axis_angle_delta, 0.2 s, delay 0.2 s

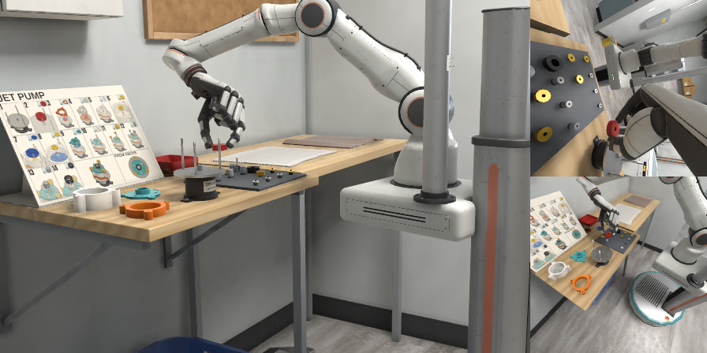R 493 290 971, -33 45 -83, -84 -55 4, 20, tips 21 38 176, 21 95 178, 9 64 89, -14 61 80, -31 59 73. Base. Camera -777 1357 1174, 71 -68 -18, -70 -72 -2

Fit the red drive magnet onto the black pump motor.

position: -2.7 6.8 4.7; rotation: 0.03 -0.01 -1.00 22.5; gripper: 0.5; thumb: 0.0 0.8 -0.2; index: 0.1 -0.9 -0.2; middle: 0.0 0.0 0.0; ring: 0.0 0.1 -0.1; little: 0.1 0.0 0.1
base: 0.0 0.0 0.0
